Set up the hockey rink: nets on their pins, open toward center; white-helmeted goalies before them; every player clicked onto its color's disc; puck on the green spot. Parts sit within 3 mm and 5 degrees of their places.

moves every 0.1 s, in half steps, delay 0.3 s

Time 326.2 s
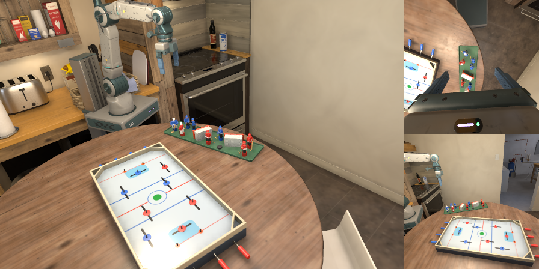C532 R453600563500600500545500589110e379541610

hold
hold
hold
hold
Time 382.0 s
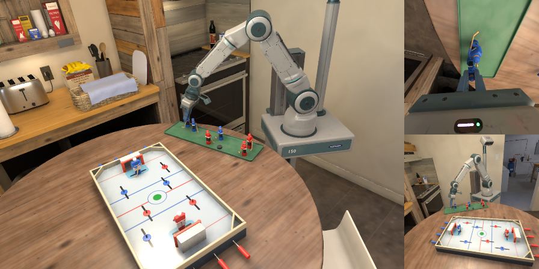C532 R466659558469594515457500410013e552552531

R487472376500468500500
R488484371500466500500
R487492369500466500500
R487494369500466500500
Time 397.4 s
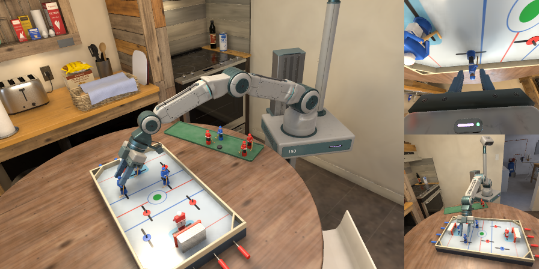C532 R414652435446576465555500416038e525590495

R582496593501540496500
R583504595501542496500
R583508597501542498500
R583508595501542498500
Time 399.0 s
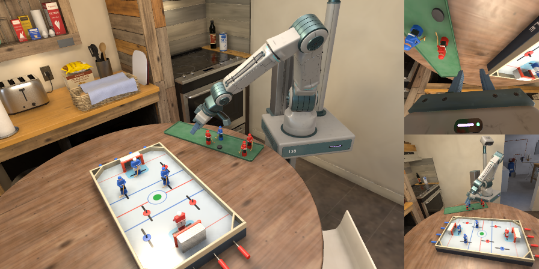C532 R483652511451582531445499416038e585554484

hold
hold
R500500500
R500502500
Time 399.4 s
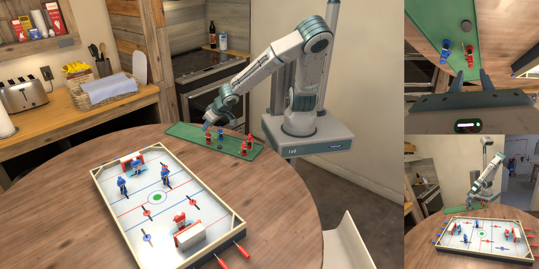C532 R492657521457582538433500426038e585555481

R498516500
R496534501
R496542501
R498540500500498500500
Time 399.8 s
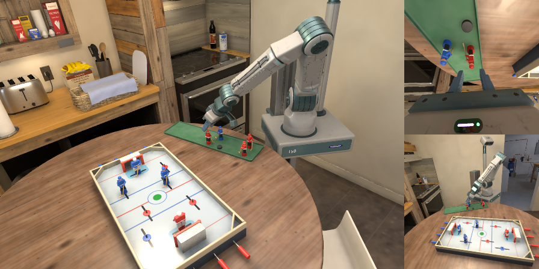C532 R492657521457582538433500426038e584556481

R500526500
hold
hold
hold
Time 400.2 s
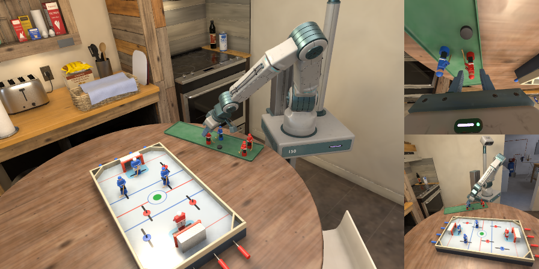C532 R491666521457582538434500425038e579559478

R500500500500500498462
hold
hold
hold
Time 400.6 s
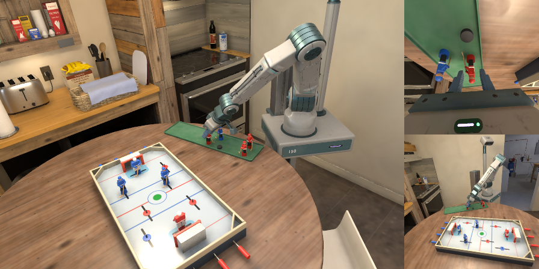C532 R491666521457582538434500425038e579559478

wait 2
R499468496
R494434485500496502500
R481420455500484502500
R466424426500474500500
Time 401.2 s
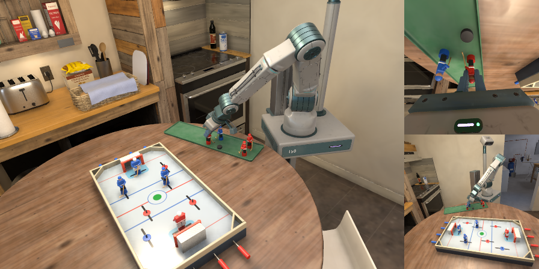C532 R491666521458582538434501425013e580558479

R454438404500468500500
R452452394500466500500
R451466388500462500500
R448472387500462500500
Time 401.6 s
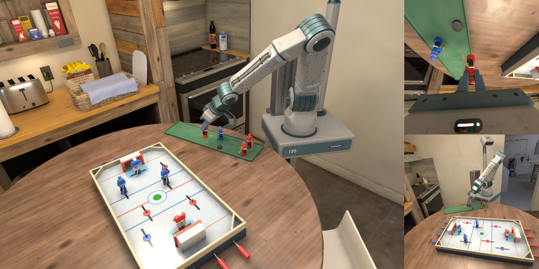C532 R486649509452582532445500417013e588553485

R448474385498462500500
R450476385498460500500
R450476385498460500500
R450476385498460500500
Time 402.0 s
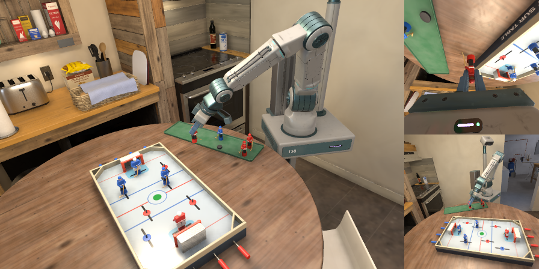C532 R474642485446582518470501405013e583553486

R450476385498460500500
R450476386498462500500
R450476386499462502500
R450478385500460502500
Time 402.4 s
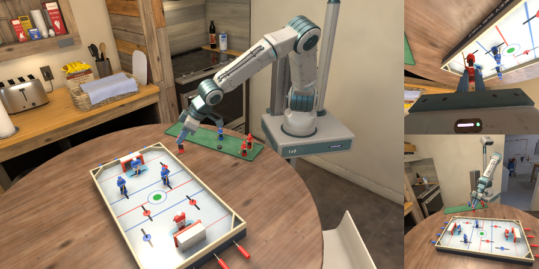C532 R463637460443582501499500400013e573556486

R450482385500460500500
R450490386498462500500
R452512392498464500500
R455536400498466500500
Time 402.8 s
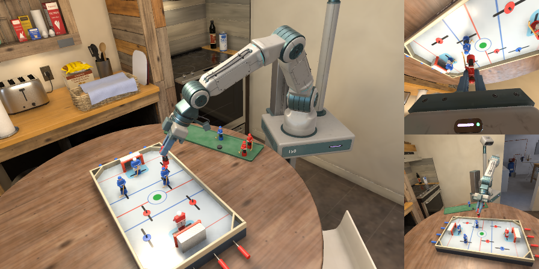C532 R452631435445582485528501404013e559565482

R465564424498474500500
R476584450498482500500
R490582474498490500500
R495570489
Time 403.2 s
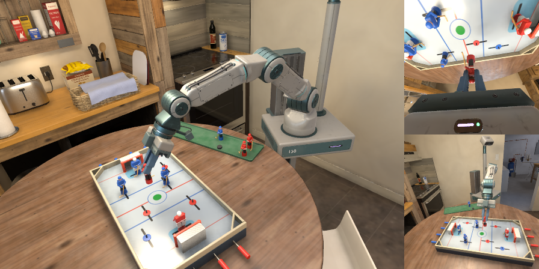C532 R442636413451582471551500414013e543582477

R500540498
R500514500
hold
hold
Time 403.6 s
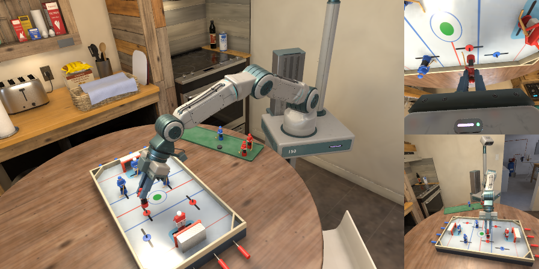C532 R439652408453582467557500418013e539589475

hold
R499502504
R499506504
R499510502
R500512502
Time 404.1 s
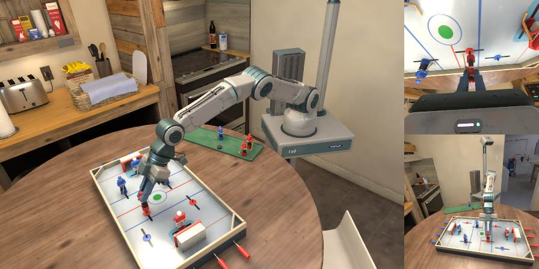C532 R439652408453582467557500417013e539589475

R500510500
R500510500
R500512500
R500512500
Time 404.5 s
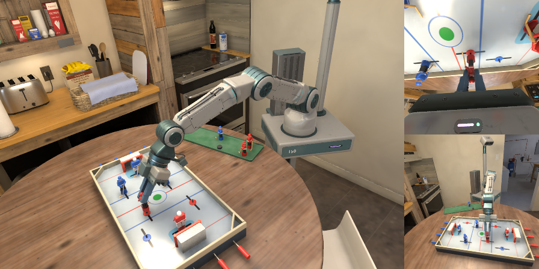C532 R439655408453582467556500417013e539589475

R500510500
R500510500
R500512500
R500516500
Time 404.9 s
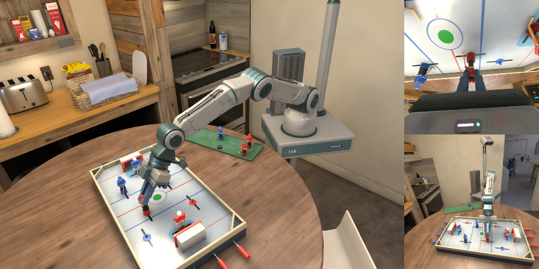C532 R439657408453582467556500417013e539590475

R500522500
R500526500
R500530500
R500534500
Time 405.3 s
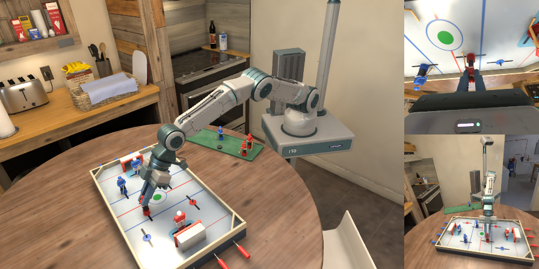C532 R439657408452581467557500418013e539590475

R500538500
R500544500
R500548500
R500554500
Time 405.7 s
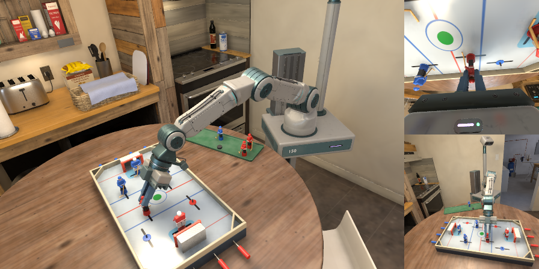C532 R439657408452581466557500418013e538590475

R500558500
R497506497501500498500
R498506499503500495500
hold
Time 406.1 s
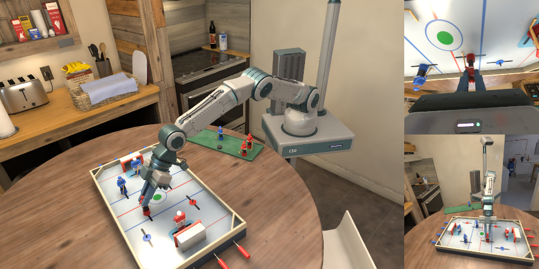C532 R439657408451580465557500418013e539590475

hold
hold
hold
R502504501501500496525
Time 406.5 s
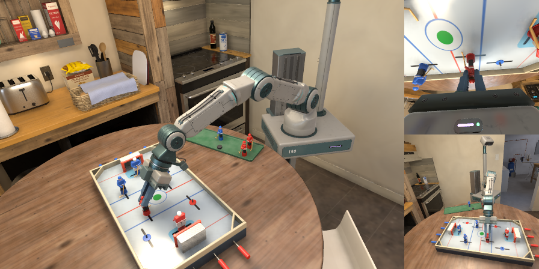C532 R439657408452581467557500418013e539590475

hold
R500502502
R499494502
R508468506500498500500
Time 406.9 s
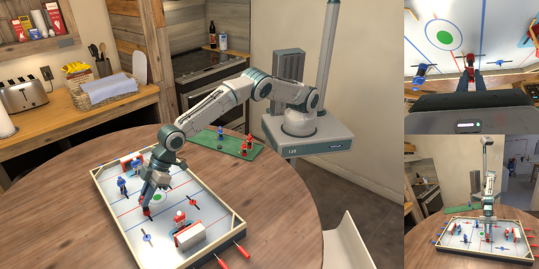C532 R440658408453582467557500418038e539590475

R521446518502494500500
R550448548503484497500
R580468575505474495500
R598484590505470495500
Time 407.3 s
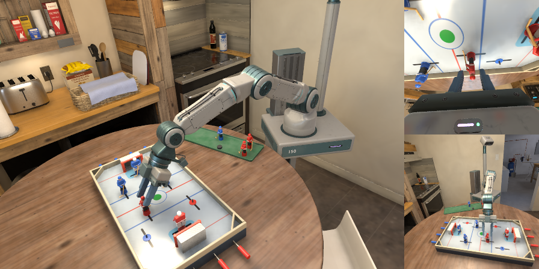C532 R441652410454582466559500419038e540586477

R600496591507468494500
R600504589506468492500
R598506590507468494500
R598508592509466494500
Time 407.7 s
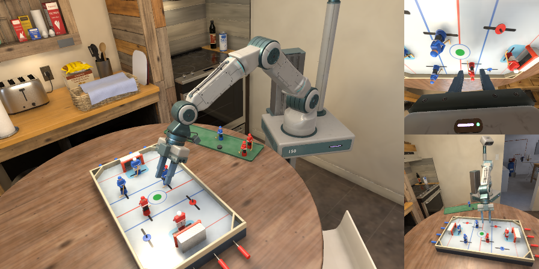C532 R460647427464585461574500433038e549563495

R598508592509466494500
R598508592509468496500
R599506594507468496500
R599506594507468496500
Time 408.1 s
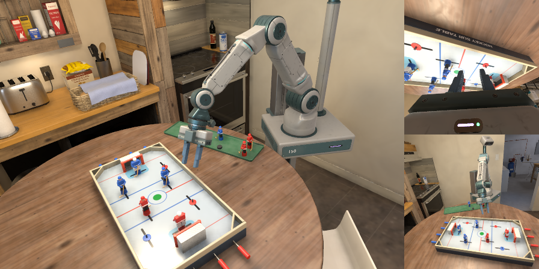C532 R482649447478588458588500453038e558551513

R597508594509468496500
R596508592509468496500
R598510592510468498500
R596514590510468498500
